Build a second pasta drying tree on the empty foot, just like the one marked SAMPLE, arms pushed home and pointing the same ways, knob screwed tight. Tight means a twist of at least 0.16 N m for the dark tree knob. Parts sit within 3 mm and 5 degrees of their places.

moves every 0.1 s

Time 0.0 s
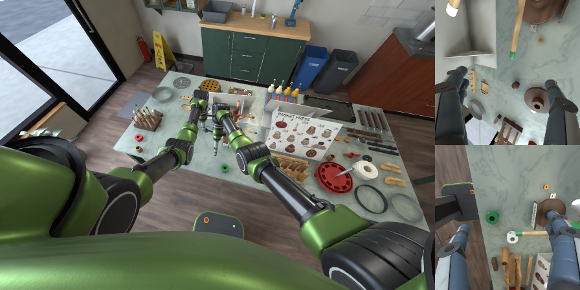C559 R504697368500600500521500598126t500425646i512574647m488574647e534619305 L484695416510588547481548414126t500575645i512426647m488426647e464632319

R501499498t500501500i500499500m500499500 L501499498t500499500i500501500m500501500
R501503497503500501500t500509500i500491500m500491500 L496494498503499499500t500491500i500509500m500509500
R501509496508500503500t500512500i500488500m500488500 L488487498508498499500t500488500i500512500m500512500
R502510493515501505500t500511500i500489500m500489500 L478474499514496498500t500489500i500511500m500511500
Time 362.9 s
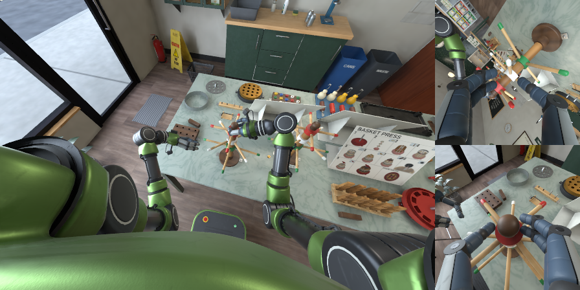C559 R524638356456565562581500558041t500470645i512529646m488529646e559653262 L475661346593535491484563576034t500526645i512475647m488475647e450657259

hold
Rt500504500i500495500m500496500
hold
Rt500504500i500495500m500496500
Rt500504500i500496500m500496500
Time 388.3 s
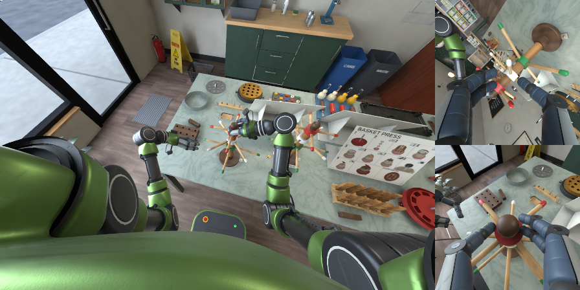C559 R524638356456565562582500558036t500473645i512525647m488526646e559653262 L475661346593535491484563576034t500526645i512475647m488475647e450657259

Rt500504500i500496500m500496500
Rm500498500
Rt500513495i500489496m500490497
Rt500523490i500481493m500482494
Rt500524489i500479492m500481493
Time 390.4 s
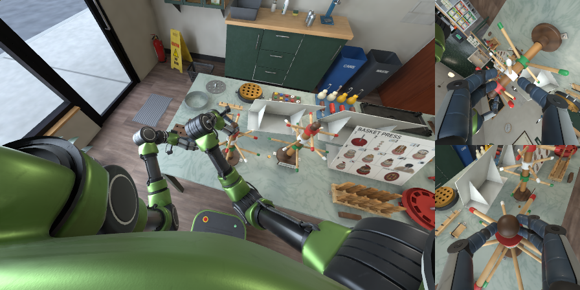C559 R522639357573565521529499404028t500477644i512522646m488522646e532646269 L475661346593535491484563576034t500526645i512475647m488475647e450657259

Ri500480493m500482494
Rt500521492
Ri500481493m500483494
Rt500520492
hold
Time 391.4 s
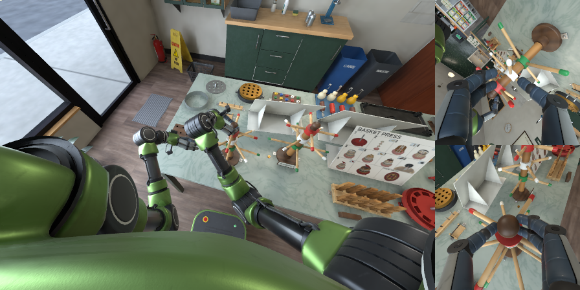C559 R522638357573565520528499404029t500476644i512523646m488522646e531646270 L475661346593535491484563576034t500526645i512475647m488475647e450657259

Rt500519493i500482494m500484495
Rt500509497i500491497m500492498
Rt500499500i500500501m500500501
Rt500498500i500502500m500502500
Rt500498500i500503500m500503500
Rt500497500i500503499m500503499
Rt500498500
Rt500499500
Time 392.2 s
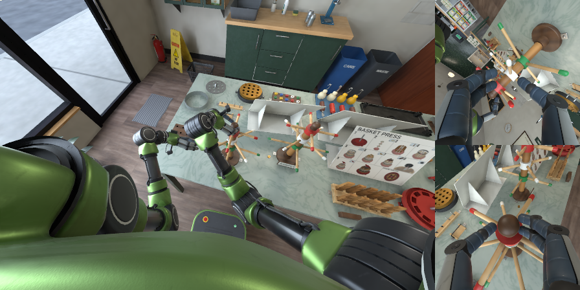C559 R522638357573565521528499404037t500472644i512527646m488526646e531646270 L475661346593535491484563576034t500526645i512475647m488475647e450657259

Ri500502500m500502500
R501499497501492500500t500499501m500502501
R501499496501480500500t500498501m500502501
R503500495500466500500m500502501
R504500494500455501500i500501500
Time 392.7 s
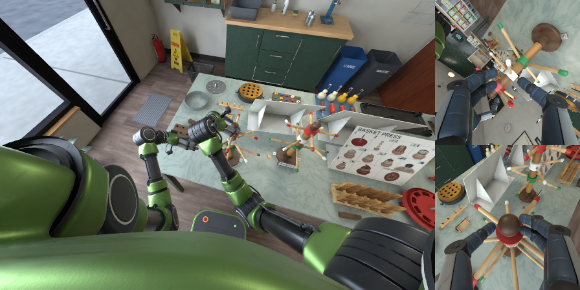C559 R522638357568565534545500411040t500471645i512528646m488528647e536649264 L475661346593535491484563576034t500526645i512475647m488475647e450657259

R506500494500448501500t500499500
R506499494500444501500
R506499495500442500500
R506499496500442501500
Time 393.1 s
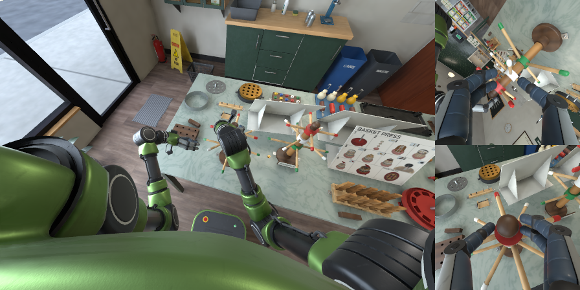C559 R523639357535566566589499454042t500470645i512529646m488529647e549655252 L475661346593535491484563576034t500526645i512475647m488475647e450657259

R506499497501442501500
R506498498501443501500
R505498499501444501500
R505498500500448501500
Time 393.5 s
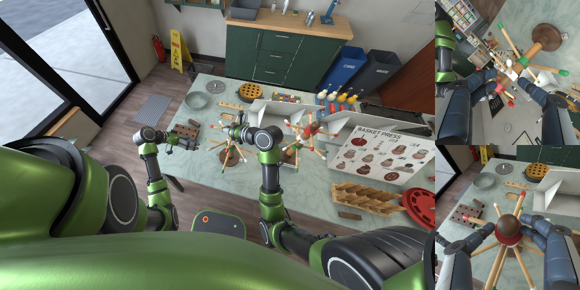C559 R523638356487566574598499518042t500470645i512529646m488529647e556655251 L475661346593535491484563576034t500526645i512475647m488475647e450657259

R506498501500454501500
R505498501500468501500
hold
hold
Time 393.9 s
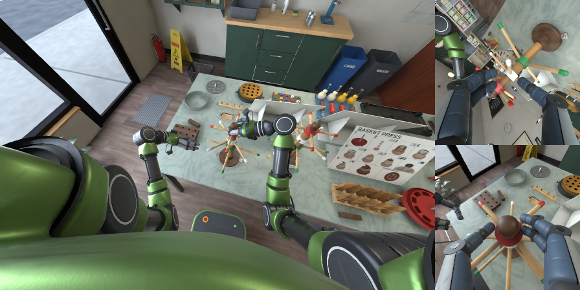C559 R524638356457565563582500557042t500470645i512529646m488529647e559653261 L475661346593535491483563576034t500526645i512475647m488475647e450657259

hold
hold
hold
R501500499
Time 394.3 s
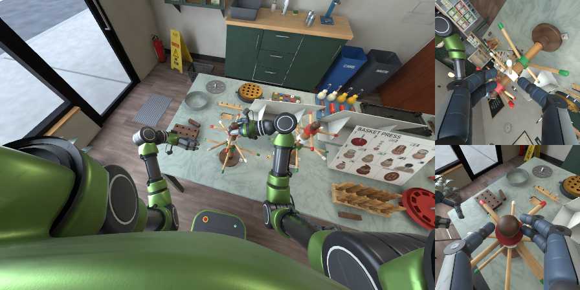C559 R524638356456565562582500558042t500470645i512529646m488529647e559653262 L475661346593535491484563576034t500526645i512475647m488475647e450657259

hold
R501501499
R501502498
hold
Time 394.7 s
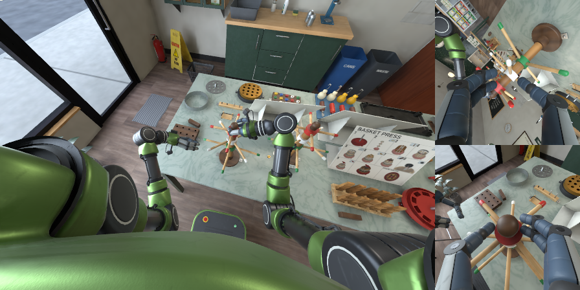C559 R524638356456565562582500558042t500470645i512529646m488529647e559653262 L475661346593535491484563576034t500526645i512475647m488475647e450657259

hold
R500499499
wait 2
Rt500505500i500496500m500495500
hold
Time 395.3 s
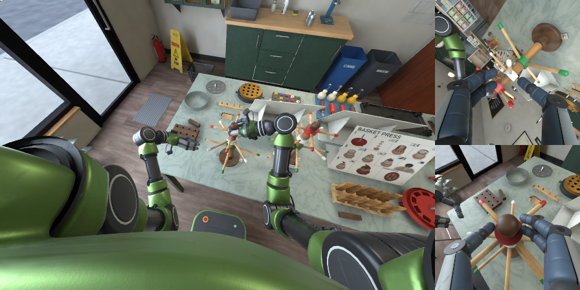C559 R524638356456565562582500557040t500471645i512528646m488528647e559653262 L475661346593535491484563576034t500526645i512475647m488475647e450657259

Rt500505500i500496500m500494500
Rt500504500i500496500
Rt500504499i500498500m500497499
Rt500515495i500489497m500489496
Rt500524490i500482494m500481493
Rt500524490i500482494
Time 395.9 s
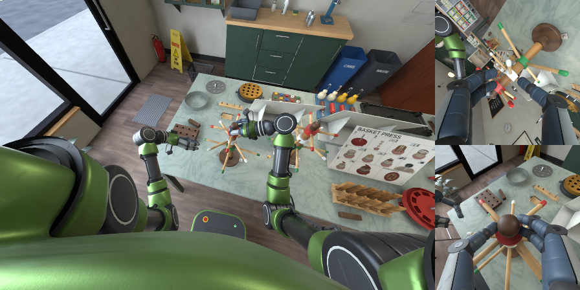C559 R524639356456565562582500557028t500478644i512524646m488522646e559653262 L475661346593535491484563576034t500526645i512475647m488475647e450657259

R499499498500507500500i500481494m500481494
R498499498499521499500t500522491
R496499497499536499500t500521492i500482494m500482494
R495499497500547500500
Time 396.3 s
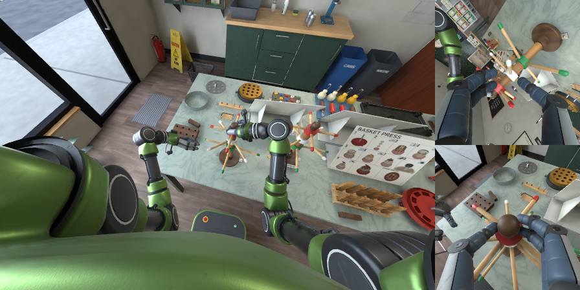C559 R523639356475567570594499535028t500478644i512523646m488521646e557654257 L475661346593535491484563576034t500526645i512475647m488475647e450657259

R495500497501553500500t500520492i500483494m500483494
R495500498501556500500
R495500500501558500500t500519493i500484495m500484495
R494500501501558501500
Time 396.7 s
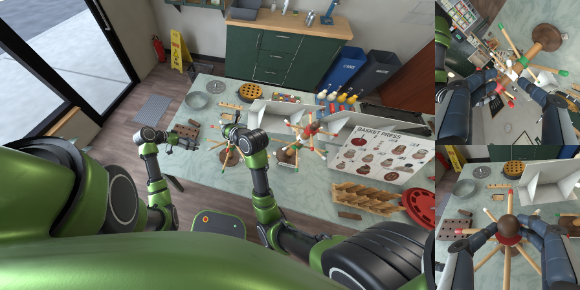C559 R523639357523567571596498471028t500478644i512523646m488521646e553656250 L475661346593535491484563576034t500526645i512475647m488475647e450657260

R494499502502558500500
R495499502502557500500
R496499503502556500500
R496499503501553500500
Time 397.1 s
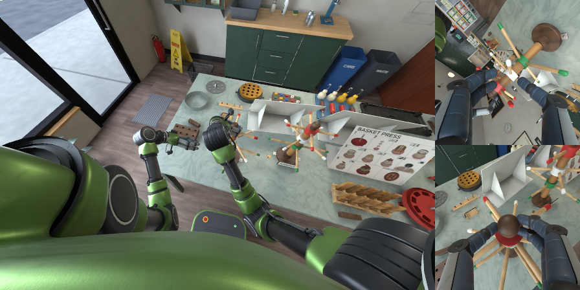C559 R523639357562566543558499419028t500478644i512523646m488521646e541652259 L475661346593535491484563576034t500526645i512475647m488475647e450657259

R497499502501546500500
R498498501501530500500
R500498499501515500500
hold
